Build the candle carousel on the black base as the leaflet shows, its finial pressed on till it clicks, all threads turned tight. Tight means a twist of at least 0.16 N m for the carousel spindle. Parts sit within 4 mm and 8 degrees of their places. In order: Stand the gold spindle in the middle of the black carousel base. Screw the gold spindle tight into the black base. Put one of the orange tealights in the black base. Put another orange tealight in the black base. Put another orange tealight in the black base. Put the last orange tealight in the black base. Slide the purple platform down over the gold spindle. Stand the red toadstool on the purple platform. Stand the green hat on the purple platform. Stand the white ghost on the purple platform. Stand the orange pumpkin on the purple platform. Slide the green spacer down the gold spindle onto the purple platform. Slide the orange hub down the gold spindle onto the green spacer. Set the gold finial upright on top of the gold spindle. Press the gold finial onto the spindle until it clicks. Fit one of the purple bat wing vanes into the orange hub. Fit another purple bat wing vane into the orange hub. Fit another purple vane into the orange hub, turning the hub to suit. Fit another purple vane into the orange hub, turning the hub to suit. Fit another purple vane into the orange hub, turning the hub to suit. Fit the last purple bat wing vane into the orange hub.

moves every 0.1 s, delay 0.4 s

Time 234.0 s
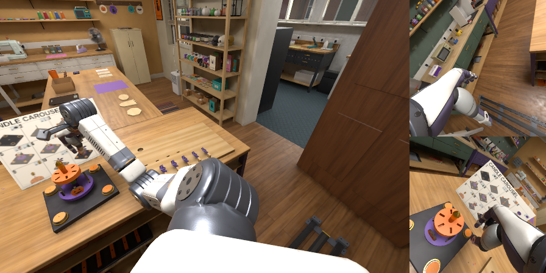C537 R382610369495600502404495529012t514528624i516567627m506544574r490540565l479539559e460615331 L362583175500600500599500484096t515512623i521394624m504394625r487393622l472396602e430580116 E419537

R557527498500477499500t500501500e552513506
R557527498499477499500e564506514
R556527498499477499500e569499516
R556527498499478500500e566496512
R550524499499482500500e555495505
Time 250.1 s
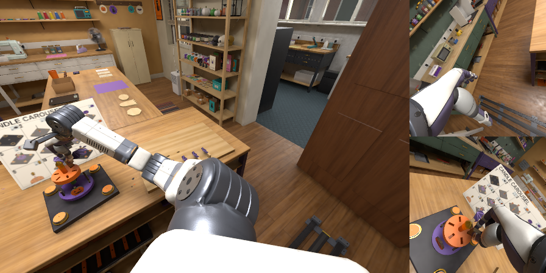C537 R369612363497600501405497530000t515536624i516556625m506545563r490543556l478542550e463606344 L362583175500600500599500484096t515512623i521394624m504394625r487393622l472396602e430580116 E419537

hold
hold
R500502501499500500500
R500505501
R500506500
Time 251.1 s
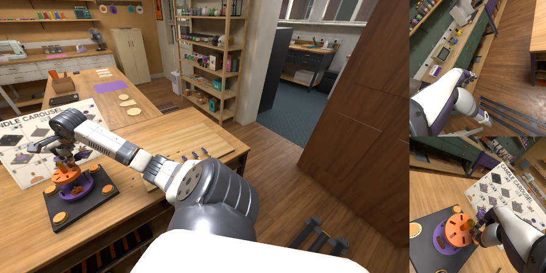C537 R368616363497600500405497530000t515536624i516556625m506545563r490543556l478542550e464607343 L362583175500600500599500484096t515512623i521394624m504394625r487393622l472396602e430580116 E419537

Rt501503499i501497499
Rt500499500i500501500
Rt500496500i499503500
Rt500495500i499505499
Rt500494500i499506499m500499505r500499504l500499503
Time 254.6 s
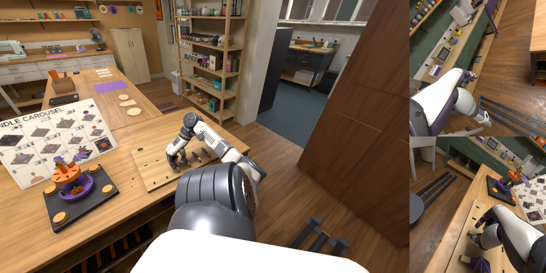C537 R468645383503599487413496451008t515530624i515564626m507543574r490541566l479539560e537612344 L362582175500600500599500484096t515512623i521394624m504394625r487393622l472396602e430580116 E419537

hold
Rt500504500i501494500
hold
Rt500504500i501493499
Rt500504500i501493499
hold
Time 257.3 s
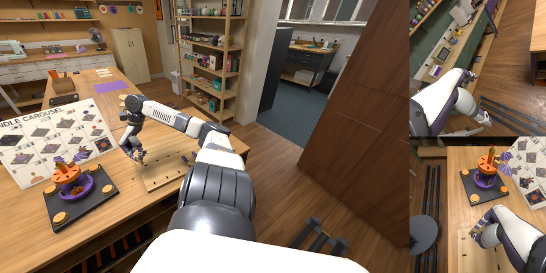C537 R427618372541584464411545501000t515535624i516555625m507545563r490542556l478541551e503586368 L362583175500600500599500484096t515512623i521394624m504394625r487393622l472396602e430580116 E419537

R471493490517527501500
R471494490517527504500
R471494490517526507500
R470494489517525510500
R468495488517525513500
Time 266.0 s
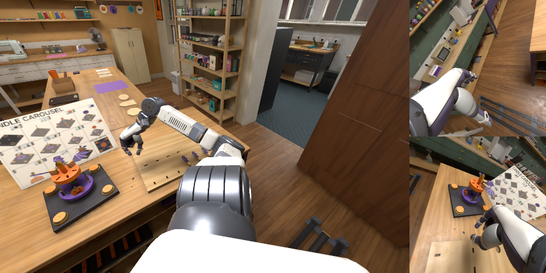C537 R432619380498599486402496482007t515531624i516563626m506543574r490540566l479539559e523600358 L362582175500600500599500484096t515512623i521394624m504394625r487393622l472396602e430580116 E419537

R559527515500488499500
R557527515500490499500
R552526513500494499500e520499490
R545524511500496499500e523492493
R531525507e518492495
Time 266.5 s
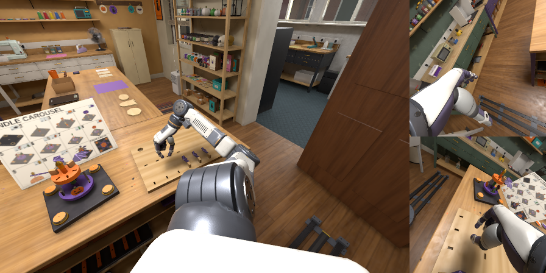C537 R462630387502599486410496457007t515531624i516563626m506543574r490540566l479539559e534604351 L362582175500600500599500484096t515512623i521394624m504394625r487393622l472396602e430580116 E419537

R515526503e508499496
R504523500e501504496
R500518499e499505497
R499511499e499503498
hold
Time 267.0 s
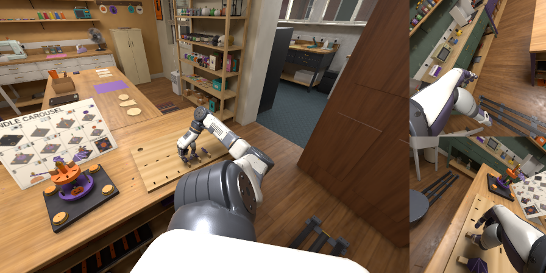C537 R481643392504599486413496451007t515531624i516563626m506543574r490540566l479539559e543603348 L362582175500600500599500484096t515512623i521394624m504394625r487393622l472396602e430580116 E419537

hold
hold
Rt500502500i500497500
Rt500504500i500495500
Rt500504500i500495500
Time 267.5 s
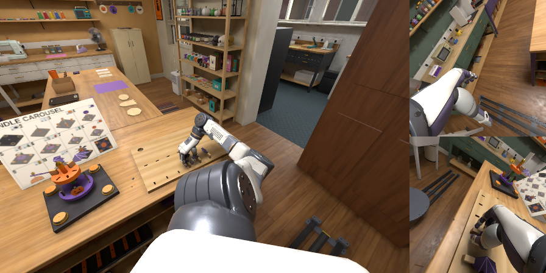C537 R481648391504599486413497451007t515531624i516563626m506543574r490540566l479539559e542604347 L362583175500600500599500484096t515512623i521394624m504394625r487393622l472396602e430580116 E419537

Rt500504500i500494500
Rt500504500i501494500
Rt500501500i500498500
Rt501505498i501494497m500500499r500500499
Rt501510497i502490496m500500497r500500497l500500498
Rt501513496i502487495l501500497
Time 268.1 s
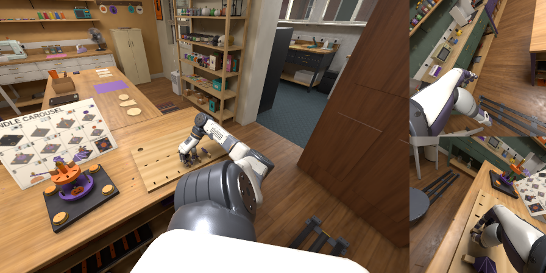C537 R481648391504599486413497451000t515535625i516557626m506543574r490540566l479539559e543604347 L362583175500600500599500484096t515512623i521394624m504394625r487393622l472396602e430580116 E419537

R501495500m500500497r500500497
R500489500i502487495m500500497r500500497l501501497
R498481499m500500497
R496474498m500500497r500500497l500500498
R483472495500503500500t502513496m500500497r500501497l500500498
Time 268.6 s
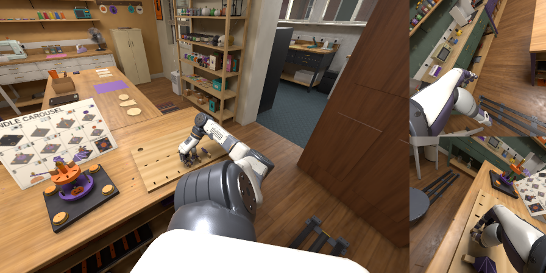C537 R481647391504599486413497451000t515536624i516556625m506543571r490540563l479539557e543604347 L362583175500600500599500484096t515512623i521394624m504394625r487393622l472396602e430580116 E419537

R465473489499506500500
R451475485499511500500m500500497r500501497l500501498
R445474483500517500500
R445474482500523500500e491502504
R446473482500528501500m500501498r500501499l500501499e492500504
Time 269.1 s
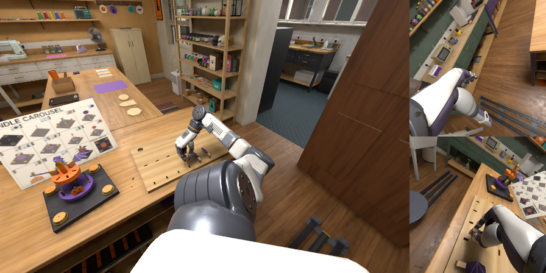C537 R474635389504599486411497455000t515536624i516556625m506544567r490541559l479540553e541603349 L362582175500600500599500484096t515512623i521394624m504394625r487393622l472396602e430580116 E419537

R449475483500531501500
R451478484500533501500
R454481485500533501500
R457483486500532501500
R459486487500532501500
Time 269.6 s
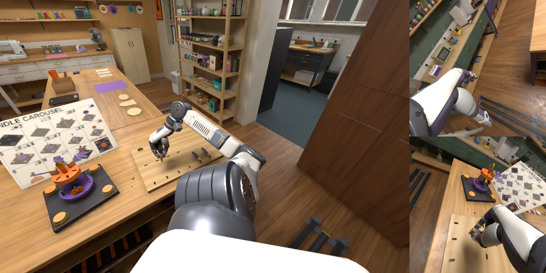C537 R446622381498599485400497494000t515536624i516556625m506545564r490542556l478541551e536603352 L362583175500600500599500484096t515512623i521394624m504394625r487393622l472396602e430580116 E419537

R460489487500532501500
R460492486500531500500
R461494486500530500500
R462494488500528501500e457476519
R467496490500524501500
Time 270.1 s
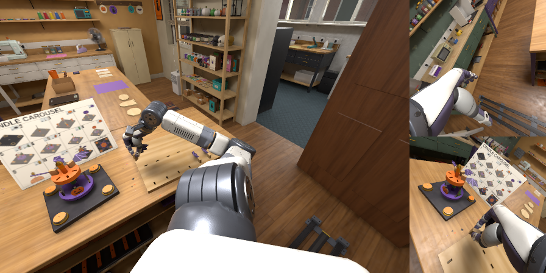C537 R424614373490599489413497548000t515536624i516556625m506545563r490542556l478541551e526598359 L362583175500600500599500484096t515512623i521394624m504394625r487393622l472396602e430580116 E419537

R470497491500520500500e452505501
R469497490500519500500e446519491
R461496487499520501500
R453495484500522500500
R449495482500519500500
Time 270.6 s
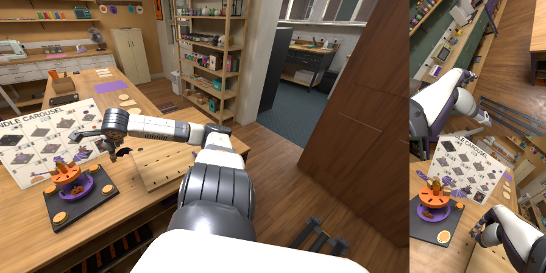C537 R406611368486599494443497582000t515536624i516556625m506545563r490542556l478541551e505590366 L362582175500600500599500484096t515512623i521394624m504394625r487393622l472396602e430580117 E419537

R448495481501515500500
R459499485501509500500
R472504490500504500500
R486506496
R493504499
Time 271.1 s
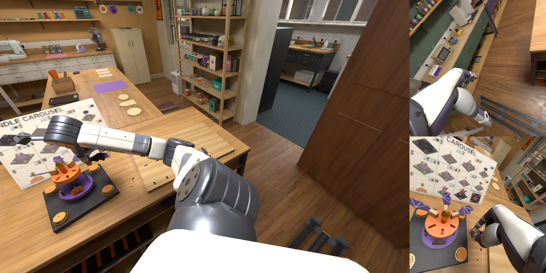C537 R383609361485599499473497596000t515536624i516556625m506545563r490542556l478541551e471598354 L363583175500600500599500484096t515512623i521394624m504394625r487393622l472396602e430580117 E419537

hold
hold
hold
hold
hold
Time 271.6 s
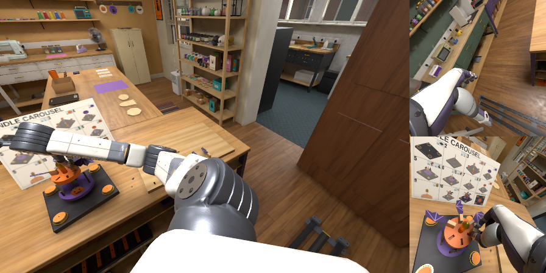C537 R374611358485599499476497597000t515536624i516556625m506545563r490542556l478541551e462599349 L362582175500600500599500484096t515512623i521394624m504394625r487393622l472396602e430580116 E419537

hold
R500500500500501500500
R500501500499501499500
R499502500499502498500
R499503500499501499500
R500503500
R500504500
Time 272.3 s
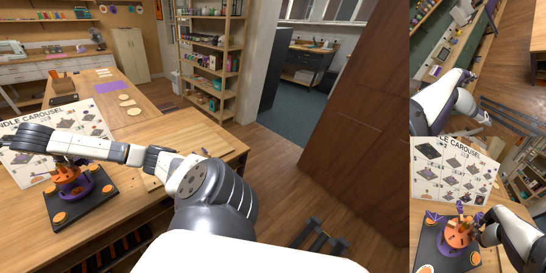C537 R375611358485599499477498597000t515536624i516556625m506545563r490542556l478541551e462599349 L362582175500600500599500484096t515512623i521394624m504394625r487393622l472396602e430580116 E419537

R500505500
R500505500
R500504500
R500502500
hold
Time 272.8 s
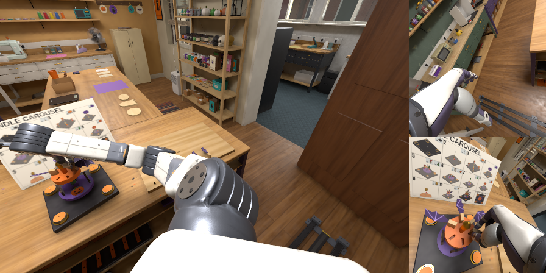C537 R374613358486599498478499598000t515536624i516556625m506545563r490542556l478541551e462599348 L362582175500600500599500484096t515512623i521394624m504394625r487393622l472396602e430580116 E419537

hold
R500503500
R500505500500500499500
R500506500
R499504500500499500500
R499502501500494500500
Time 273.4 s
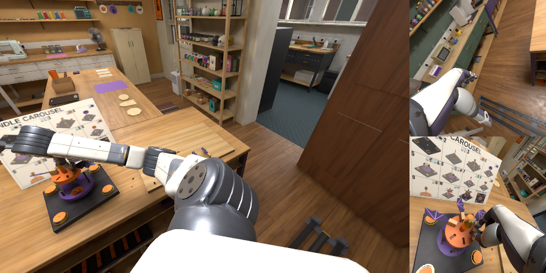C537 R375614358486599498478499598000t515536624i516556625m506545563r490542556l478541551e462600348 L362582175500600500599500484096t515512623i521394624m504394625r487393622l472396602e430580116 E419537

R499500503500489500500i502488496r499501499
R498500505500484500500
R497500506499480500500
R496500506499477500500e516493514
R496501506500476500500
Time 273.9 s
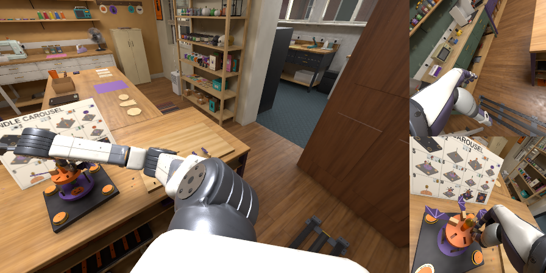C537 R374616358487599497473499596000t515536624i516556625m506545563r490542556l478541551e464600349 L362583175500600500599500484096t515512623i521394624m504394625r487393622l472396602e430580117 E419537

R495501506500475500500
R495500505500474501500
R494500504499475501500
R493500504499476500500
R493500504500477500500
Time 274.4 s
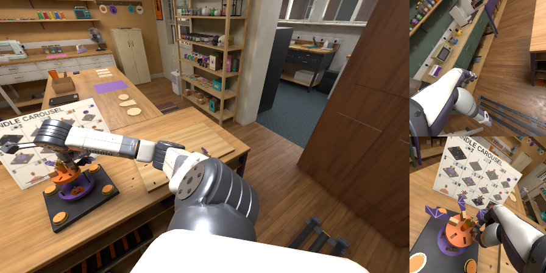C537 R373616361490599493439499580000t515536624i516556626m506545563r490543556l478541551e471597355 L362582175500600500599500484096t515512623i521394624m504394625r487393622l472396602e430580116 E419537

R494501503500479500500
R495501502500482501500
R496500501500485501500
R497500501500491500500
hold
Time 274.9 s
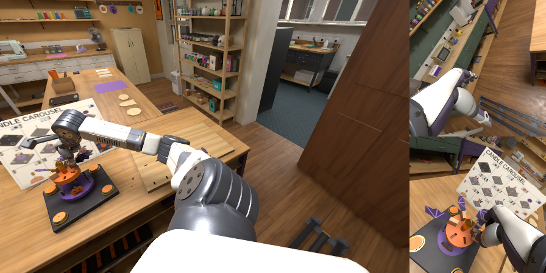C537 R370616363494599488412500547000t515536624i516556626m506545563r490543556l478541551e473594358 L362582175500600500599500484096t515512623i521394624m504394625r487393622l472396602e430580116 E419537

hold
hold
hold
hold
Re497507495
